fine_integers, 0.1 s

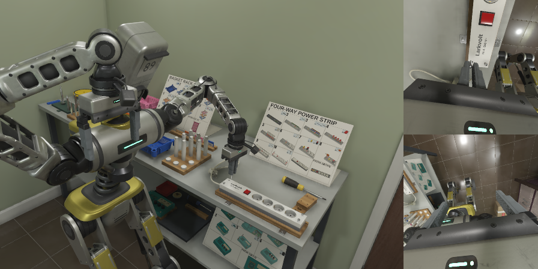R 282 -192 471, 0 0 -100, 0 -100 0, 110. L 265 391 102, 0 0 -100, -14 -99 0, 8. Base. Camera 774 -537 793, -53 72 -45, 79 61 5
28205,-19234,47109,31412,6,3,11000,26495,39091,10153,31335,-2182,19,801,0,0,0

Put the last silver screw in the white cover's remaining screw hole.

28233,-19216,47109,31414,6,12,11000,25727,38702,9957,31289,-2183,-16,1,13,1,0
